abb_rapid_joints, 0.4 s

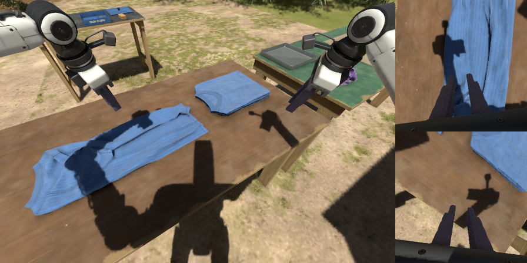R joints 60 41 -34 85 60 -105 -36, 577 -313 1012, 24 10 -96, 85 -50 16, 24. L joints 100 47 -98 88 87 -79 -3, 582 279 1012, 26 1 -97, -68 -71 -18, 24. Torso joints 399. Base. Head 0 49. Camera 148 0 1366, 66 0 -75, 0 -100 0
T_ROB_R: MoveAbsJ [60.1,40.7,-33.7,85.4,59.9,-105.3,-35.7], vmax, fine, tool0;
T_ROB_R: g_MoveTo 24.3;
T_ROB_L: MoveAbsJ [100.2,47.1,-98.1,87.6,87.0,-78.6,-3.4], vmax, fine, tool0;
T_ROB_L: g_MoveTo 24.1;
Set_torso [399.3];
Set_base [0.0,0.0,0.0];
Set_head [0.0,48.7];

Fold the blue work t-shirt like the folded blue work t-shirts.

T_ROB_R: MoveAbsJ [60.2,40.5,-33.8,85.4,59.8,-105.4,-35.6], vmax, fine, tool0;
T_ROB_L: MoveAbsJ [100.2,47.3,-98.1,87.8,86.9,-78.4,-3.5], vmax, fine, tool0;
Set_base [0.0,0.0,-9.4];
